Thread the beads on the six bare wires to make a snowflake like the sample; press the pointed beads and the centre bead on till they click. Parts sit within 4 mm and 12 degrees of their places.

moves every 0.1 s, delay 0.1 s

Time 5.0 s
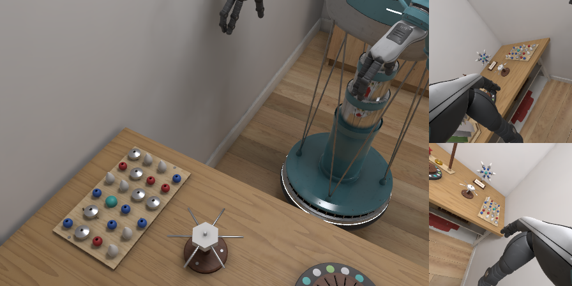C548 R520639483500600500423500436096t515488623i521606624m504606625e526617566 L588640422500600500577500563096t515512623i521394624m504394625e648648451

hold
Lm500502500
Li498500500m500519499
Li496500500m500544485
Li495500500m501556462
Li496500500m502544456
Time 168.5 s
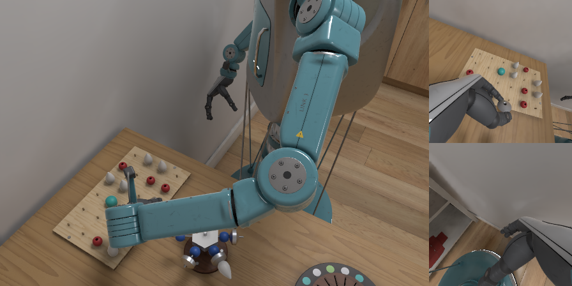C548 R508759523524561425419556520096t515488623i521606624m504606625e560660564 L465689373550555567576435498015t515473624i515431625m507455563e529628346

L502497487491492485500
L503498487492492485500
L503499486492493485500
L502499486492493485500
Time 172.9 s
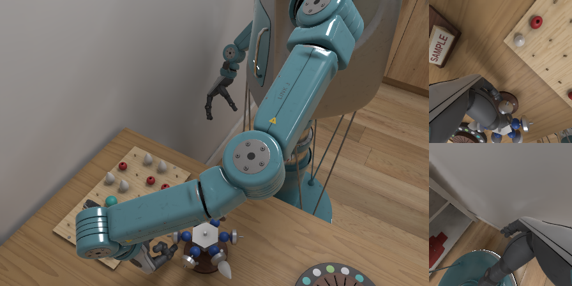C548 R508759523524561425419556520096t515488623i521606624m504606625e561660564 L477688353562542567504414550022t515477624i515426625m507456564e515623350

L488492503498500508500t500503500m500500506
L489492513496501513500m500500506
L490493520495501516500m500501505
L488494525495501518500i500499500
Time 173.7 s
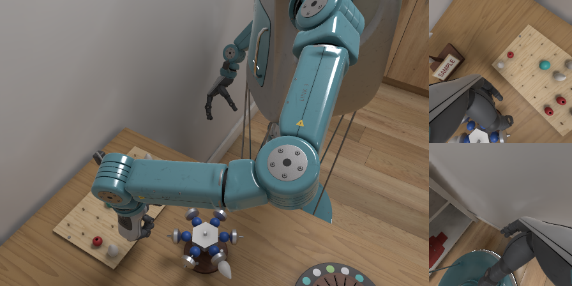C548 R508759523524561425419556520096t515488623i521606624m504606625e560660564 L466684368537573558542431560024t515480624i515426625m506457574e530619342

L489498527495501519500
L489499527495501519500
L490500527495502518500
L490500527495502518500
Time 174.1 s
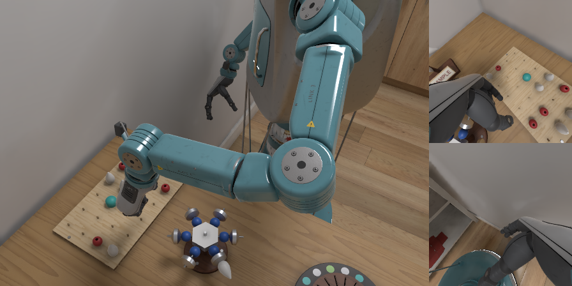C548 R508759523524561425419556520096t515488623i521606624m504606625e561660564 L461684380517584551560450563024t515480624i515426625m506456574e534619341

L489501527495501519500
L490502527495501519500
L490503527495501519500
L490504527495501519500e498515507
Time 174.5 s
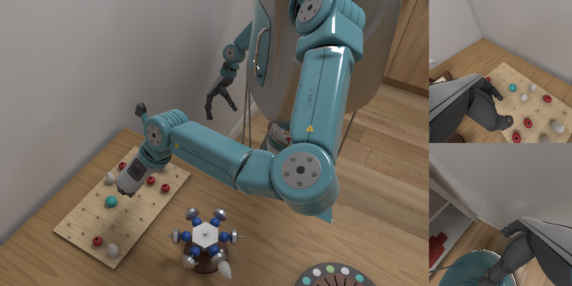C548 R508759523524561425419556520096t515488623i521606624m504606625e561660564 L456685390496589545571470564024t515480624i515426625m506456574e535622341

L490506526495501519500
L491507523496502517500
L493509517496501514500
L495508510497500510500
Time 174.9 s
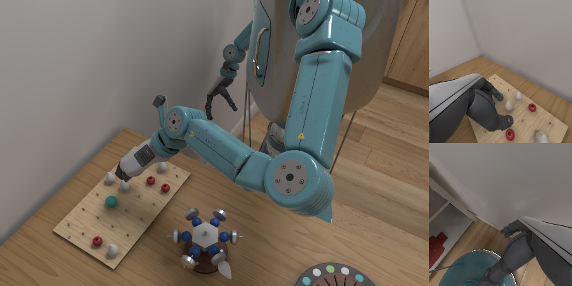C548 R508759523524561425419556520096t515488623i521606624m504606625e560660564 L451688401472588540577496564024t515480624i515426625m506456574e535632346

L498505504498500505500
hold
hold
hold
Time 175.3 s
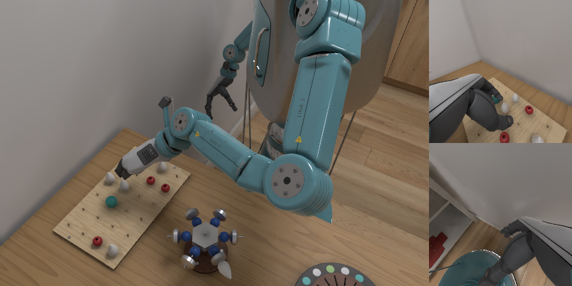C548 R508759523524561425419556520096t515488623i521606624m504606625e560660564 L451689402468587538577500564024t515480624i515426625m506456574e535634347

L497501497t501497500i500503500
L493503493t501495500i500504500
L490506491i500504500
L489509491t500501500i500501500
